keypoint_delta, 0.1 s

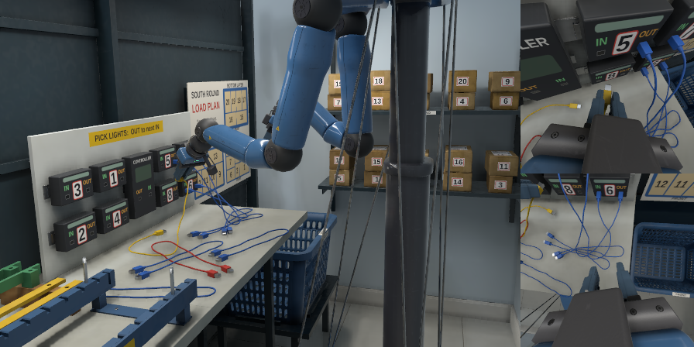R 2 249 1808, -50 86 4, 8 0 100, 34. L -271 311 1650, -49 70 53, 74 0 68, 15. Base. Camera 495, 0 19 98, 100 3 0

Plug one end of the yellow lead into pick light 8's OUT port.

R500500500 L516517538467500473494501488 B500500500
